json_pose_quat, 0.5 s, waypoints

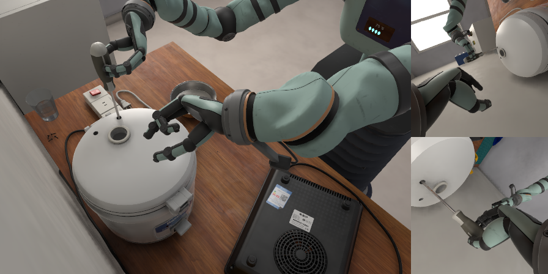R 681 -275 392, 100 3 -8, -4 100 -5, 23, tips 13 20 104, 19 57 105, 4 56 105. L 723 -47 427, 85 -25 -47, 28 96 0, 15, tips 13 -20 104, 13 -59 105, 5 -37 62. Camera 834 185 778, -39 -45 -80, -76 65 1
{"right": {"position": [0.681, -0.275, 0.392], "rotation": [0.679, -0.030, 0.733, -0.004], "gripper": 0.023, "thumb": [0.013, 0.020, 0.104], "index": [0.019, 0.057, 0.105], "middle": [0.004, 0.056, 0.105]}, "left": {"position": [0.723, -0.047, 0.427], "rotation": [0.511, 0.122, 0.848, -0.073], "gripper": 0.015, "thumb": [0.013, -0.020, 0.104], "index": [0.013, -0.059, 0.105], "middle": [0.005, -0.037, 0.062]}}

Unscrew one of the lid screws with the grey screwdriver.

{"right": {"position": [0.683, -0.274, 0.390], "rotation": [0.677, -0.031, 0.735, -0.004], "gripper": 0.008, "thumb": [0.016, 0.035, 0.100], "index": [0.019, 0.049, 0.103], "middle": [0.004, 0.049, 0.102]}, "left": {"position": [0.724, -0.047, 0.427], "index": [0.012, -0.059, 0.105], "middle": [0.005, -0.037, 0.063]}}
